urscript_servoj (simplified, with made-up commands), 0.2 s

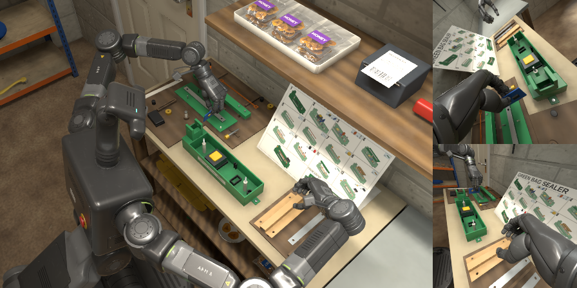R joints 106 65 -81 77 138 -79 -29, 522 -302 951, -28 43 -86, 64 75 17, 35, tips 15 22 124, 21 72 125, 4 72 125, -12 73 122, -28 74 109. L joints 126 54 -103 102 123 -61 -31, 504 168 917, 0 1 -100, -28 96 1, 0, tips 15 -39 124, 23 -52 125, 7 -52 126, -10 -42 56, -22 -42 51. Torso joints 150. Base. Camera -15 -746 2000, 32 55 -77, 86 -51 0
right: servoj([1.8534, 1.1408, -1.4134, 1.3454, 2.4161, -1.3837, -0.5126])
right: rq_move(163)
right: set_thumb([0.015, 0.022, 0.124])
right: set_index([0.021, 0.072, 0.125])
right: set_middle([0.004, 0.072, 0.125])
right: set_ring([-0.012, 0.073, 0.122])
right: set_little([-0.028, 0.074, 0.109])
left: servoj([2.1918, 0.9432, -1.8012, 1.7736, 2.1383, -1.0591, -0.5492])
left: rq_move(255)
left: set_thumb([0.015, -0.039, 0.124])
left: set_index([0.023, -0.052, 0.125])
left: set_middle([0.007, -0.052, 0.126])
left: set_ring([-0.010, -0.042, 0.056])
left: set_little([-0.022, -0.042, 0.051])
set_torso([0.150])
set_base([0.000, 0.000, 0.0000])

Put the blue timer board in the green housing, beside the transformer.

right: servoj([1.8536, 1.1417, -1.4130, 1.3463, 2.4167, -1.3839, -0.5122])
right: rq_move(162)
left: servoj([2.2101, 0.8101, -1.8151, 1.8242, 2.0668, -0.9469, -0.3461])
left: set_thumb([0.016, -0.054, 0.118])
left: set_index([0.022, -0.045, 0.122])
left: set_middle([0.005, -0.042, 0.120])
left: set_ring([-0.011, -0.042, 0.056])
left: set_little([-0.021, -0.042, 0.051])
set_base([0.000, 0.000, -0.0003])
